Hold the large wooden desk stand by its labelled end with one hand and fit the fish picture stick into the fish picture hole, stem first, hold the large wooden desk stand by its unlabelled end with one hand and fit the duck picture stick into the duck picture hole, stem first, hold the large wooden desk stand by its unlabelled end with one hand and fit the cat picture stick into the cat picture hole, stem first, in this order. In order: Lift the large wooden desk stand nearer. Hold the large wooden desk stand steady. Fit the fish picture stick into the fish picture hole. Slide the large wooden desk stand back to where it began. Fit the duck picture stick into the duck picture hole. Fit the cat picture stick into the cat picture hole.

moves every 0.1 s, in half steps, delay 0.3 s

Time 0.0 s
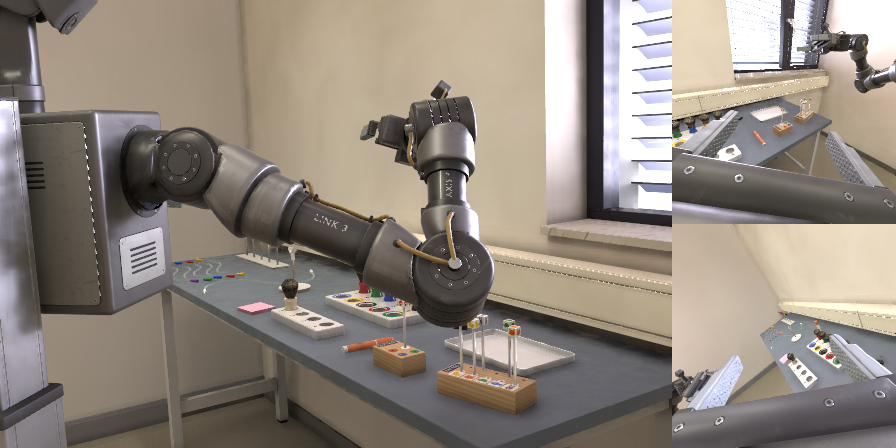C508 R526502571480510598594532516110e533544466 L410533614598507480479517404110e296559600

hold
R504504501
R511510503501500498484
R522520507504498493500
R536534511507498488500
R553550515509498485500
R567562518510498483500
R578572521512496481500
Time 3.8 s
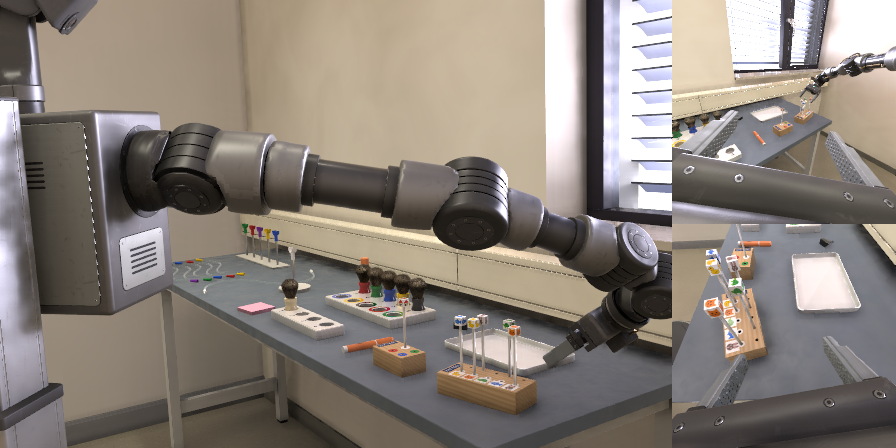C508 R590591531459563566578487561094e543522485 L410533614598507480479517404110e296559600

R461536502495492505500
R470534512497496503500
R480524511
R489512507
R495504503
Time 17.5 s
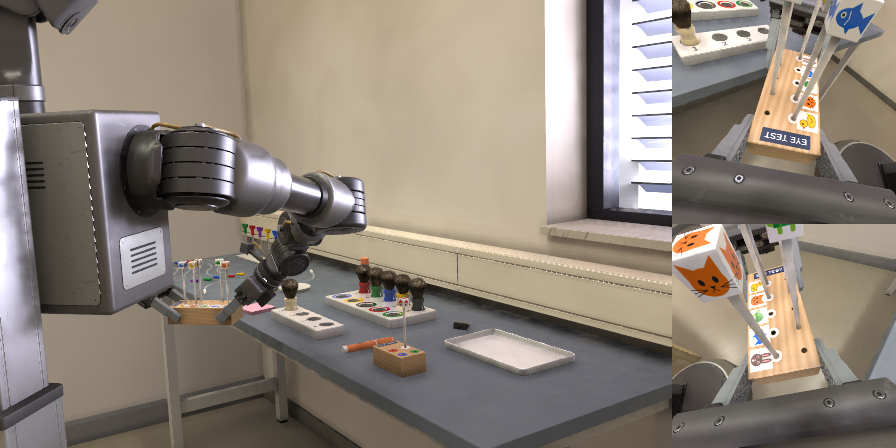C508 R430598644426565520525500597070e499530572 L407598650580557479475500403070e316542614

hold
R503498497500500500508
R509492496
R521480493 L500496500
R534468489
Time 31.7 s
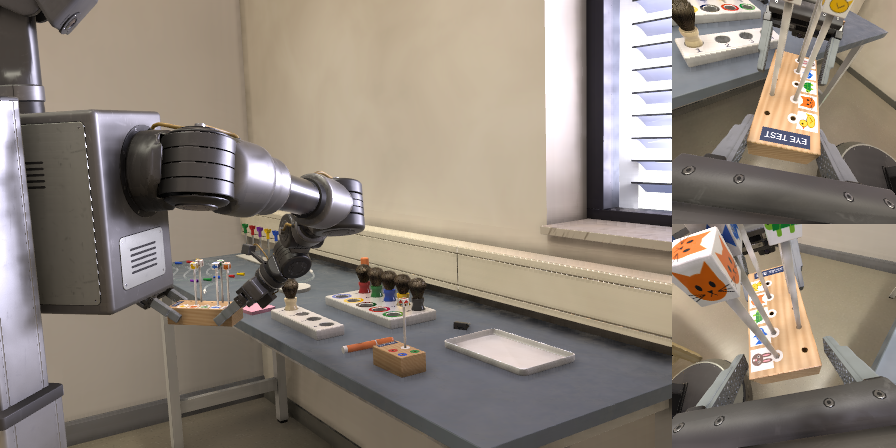C508 R430599644425563518524500597095e498531572 L407598649581556481477501403070e314543613

R500498498500500500460
R500500498502500500460
R500500498502500500490
R500498500500500500490
R500498500500500500490
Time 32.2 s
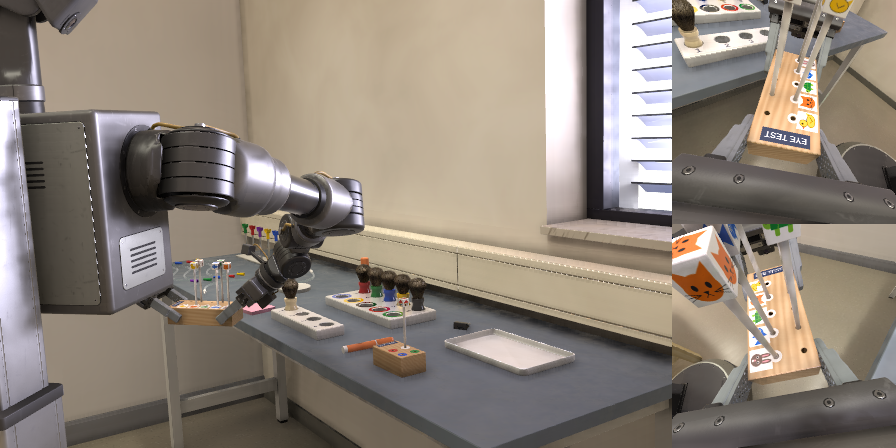C508 R430599644425563519524500597070e498531572 L407598649581556481477501403070e314543613

hold
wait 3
L500498500500500498516
hold
hold
hold
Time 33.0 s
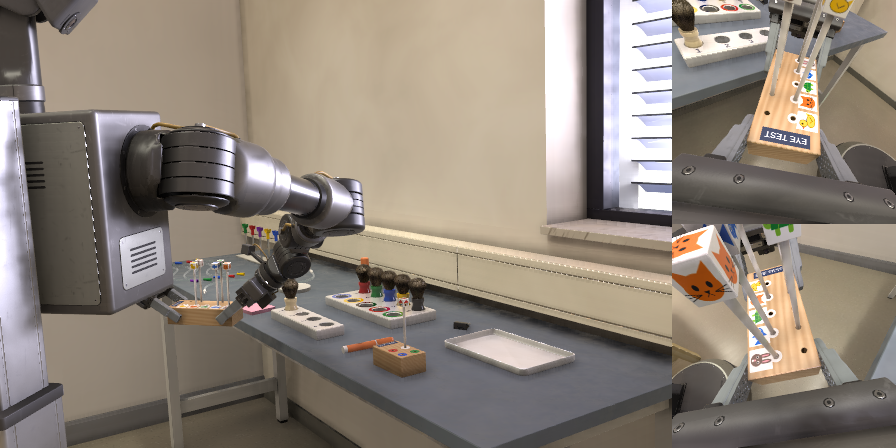C508 R430599644425563519524499597070e498531572 L407598649581556481477501403070e314543613

hold
hold
L496496499500500500508
L488492501
L474484504
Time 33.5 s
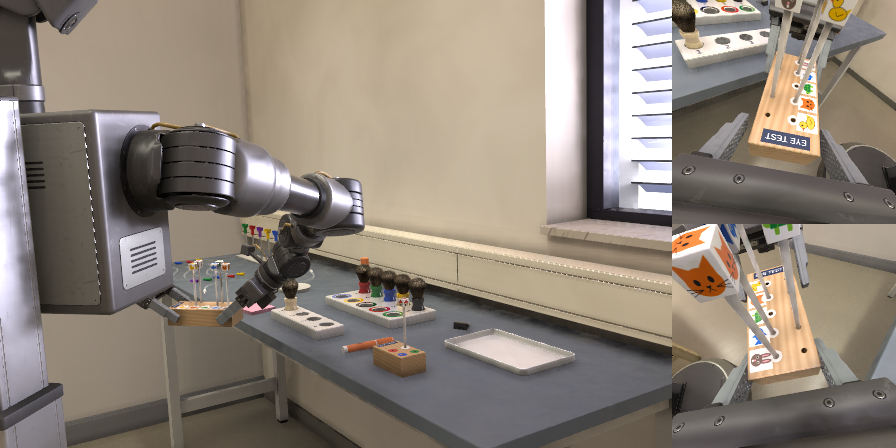C508 R430599644425564519524499597070e498530572 L407597650581555481476501403086e314543613

L461472508
L454464508500496500460e457494494
R500498498500502502500 L456464505500490500460
R497498497500508502500 L466470496500482500460
R497498497500514500500 L479472489499472502460
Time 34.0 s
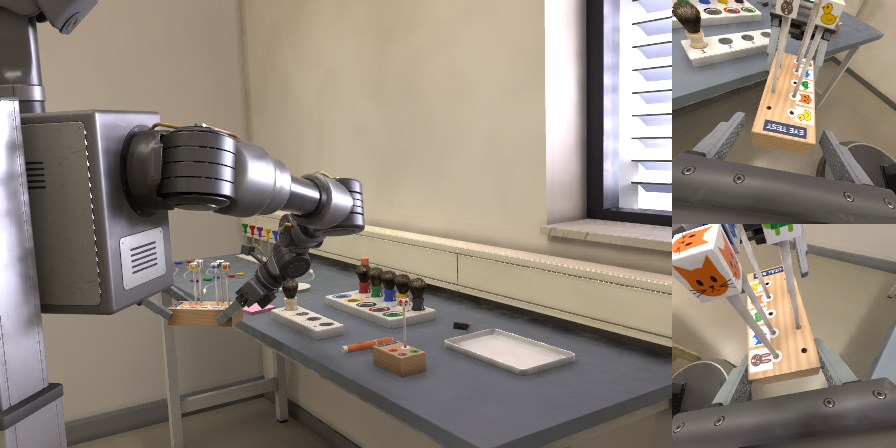C508 R430599644425564519524499597070e498530572 L402594650581556481477501403094e310541613

R497496495500520500500 L488472485499464502460
R497496495499526502500 L492472484500462500460
R497496495499528502500 L494474485500462500500
R495496495500530500500 L498476486500460500500
R495496495500530500500 L507478488500460500500
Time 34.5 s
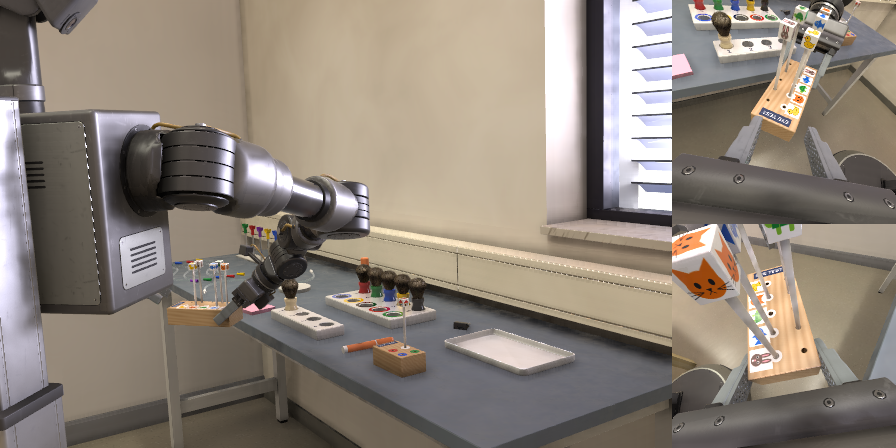C508 R429599644428564526533499594070e501532569 L394586650582557497496501400049e294546607

R497498495500528502500 L512480491500462500500
R497496497500526502500 L521480493500462500500
R499498496500522500500 L528482495500462500500
R499496496500516502500 L534484497500462500500
R499498496500510502500 L537486499500462500500
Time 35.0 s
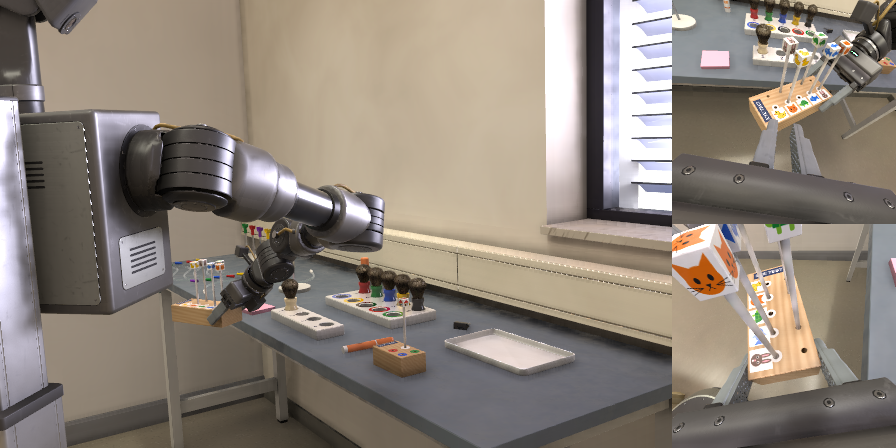C508 R428599643438565543557500582070e507538563 L395580647578557526531501405017e286552601

L539488500500462500500
L541490500500464498500
L538496505500470498500
L532504511500480500500
L524510514500488502500
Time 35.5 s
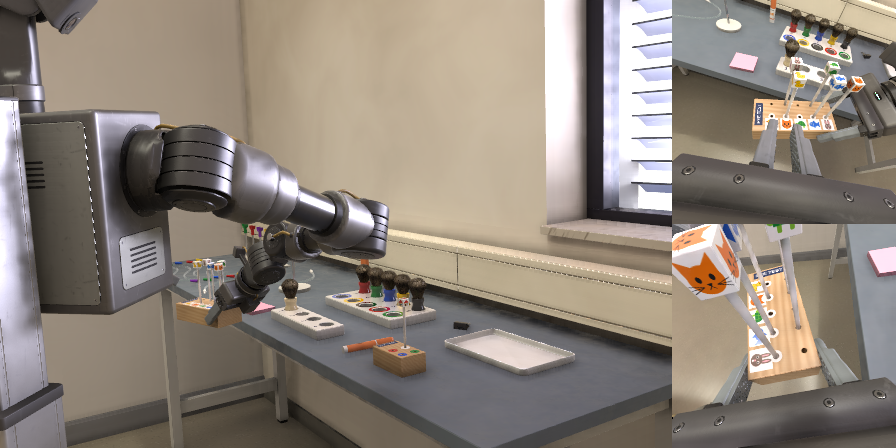C508 R428599642444566551568500574070e508540561 L402577646566557548559500419017e297556603

L516510513
L508508508
hold
hold
hold
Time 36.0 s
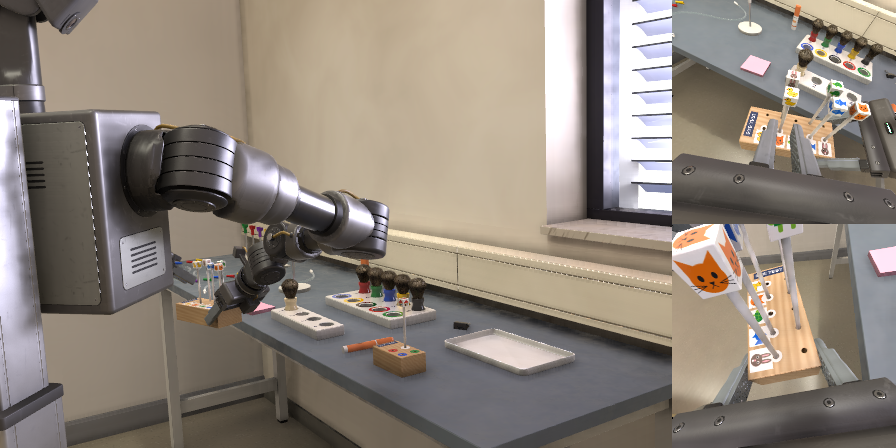C508 R428599642444566551568500574070e508540561 L411577649555557560574500433017e309558604

L503506503498500499500
L506512507
L511518512498500499500
L514518513
L514516515500500498500
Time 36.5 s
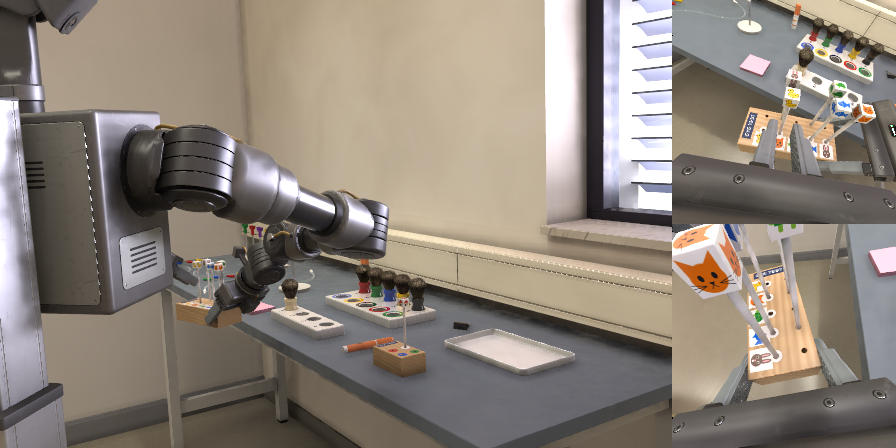C508 R428599642444566551568500574070e508540561 L412579650556557560574499433017e309559604

L514512515
L511508510
L505504505
L502502501
hold
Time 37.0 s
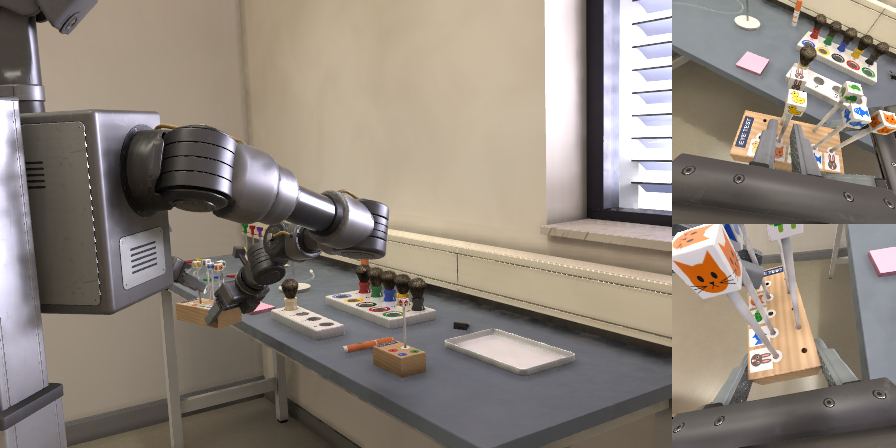C508 R428599642444566551568500574070e508540561 L415583653556558559574497433017e312560603

hold
L500498500500500500483
hold
hold
hold
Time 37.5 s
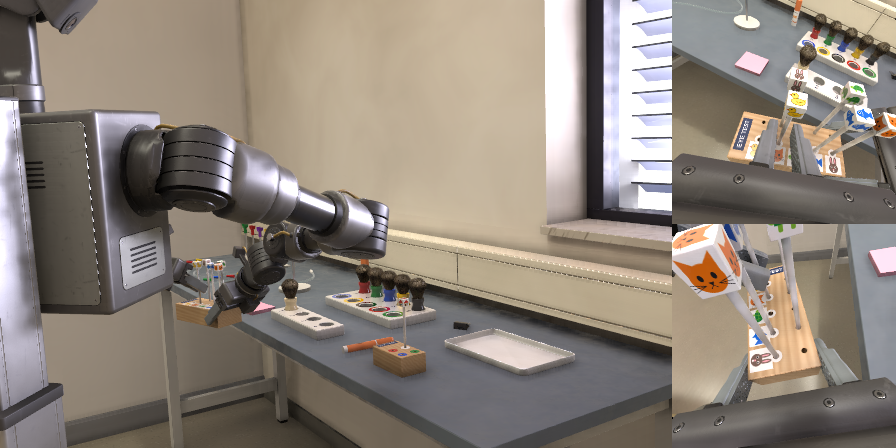C508 R428599642444566551568500574070e508540561 L416584654556557559574497432017e312560603

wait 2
L500490498
L500476498
L498460500
L498450500
L498450500
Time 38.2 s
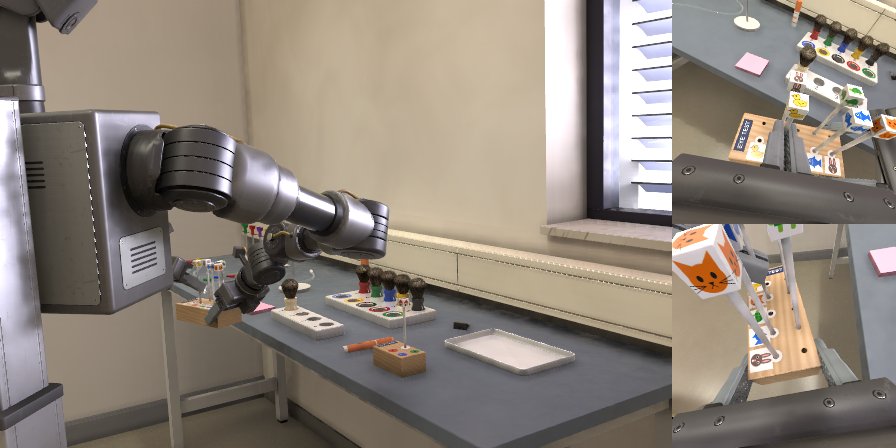C508 R428599642444566551567500574070e508540561 L416582654556557559574498432003e312560604

L500462500
L500480500
hold
hold
L495498503
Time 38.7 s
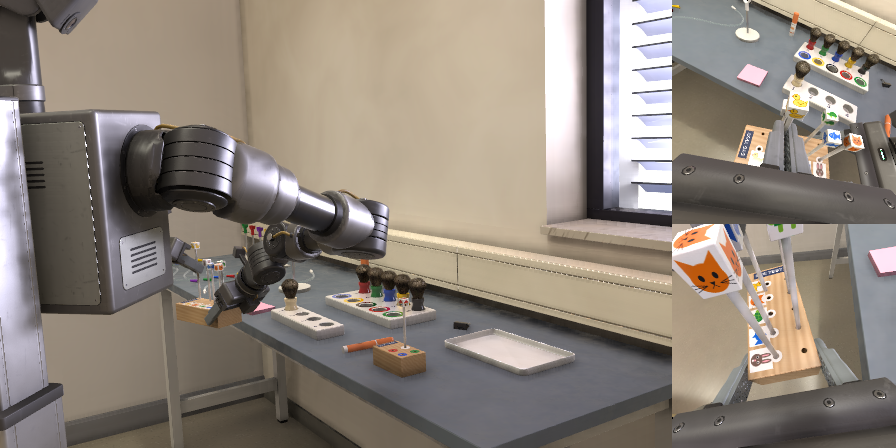C508 R428599642444566551568500574070e508540561 L415572654557557559574497432003e315555607

L490500509
L482502517
L476504520
L480508518
L486510512
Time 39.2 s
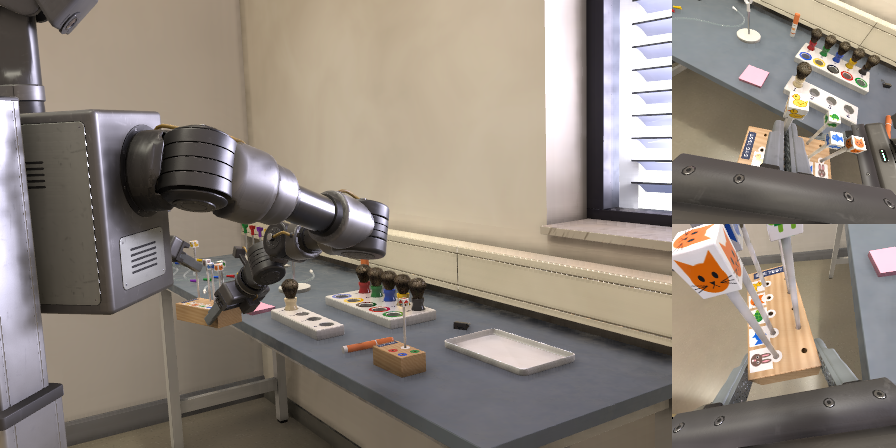C508 R428599642444566551568500574070e508540561 L414572655556557559574497432003e314554608

L495510503
L498508500
L500504498
hold
hold
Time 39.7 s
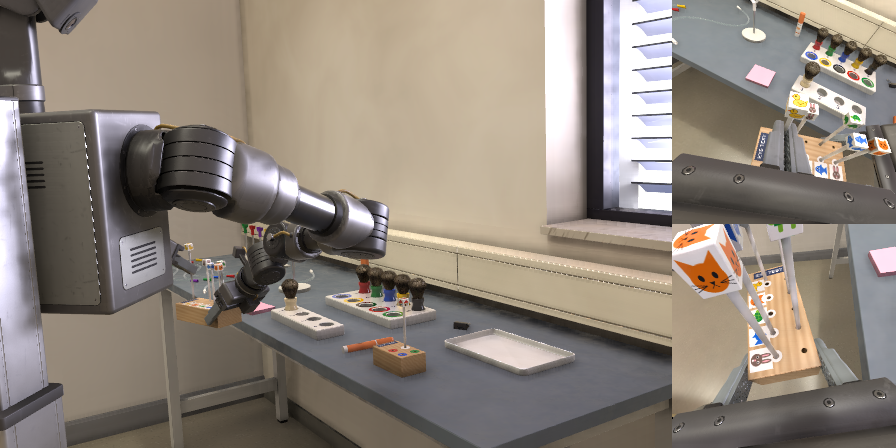C508 R428599642444566551568500574070e508540561 L411574659556557559574497432003e310554607

hold
L502500500
L502504500
L501508498
L500510498
L500508500
hold
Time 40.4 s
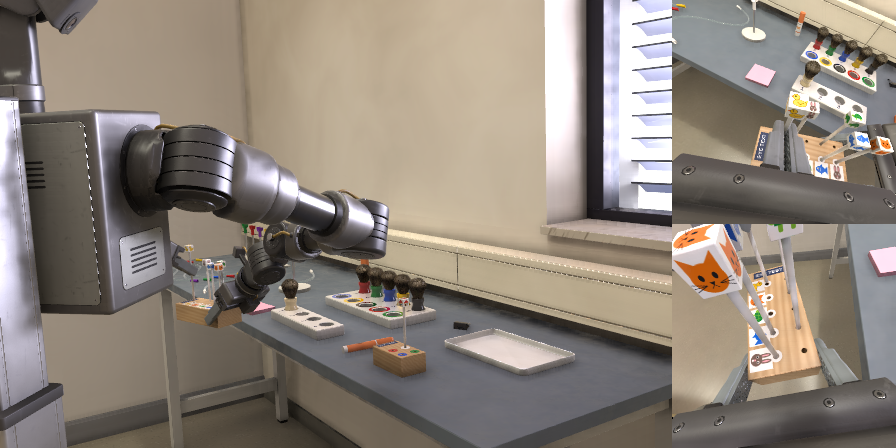C508 R428599642444566551568500574070e508540561 L411574659556557559574497432003e310555607

L500500498
L500498498500500500500
hold
hold
L500506500
L500512500
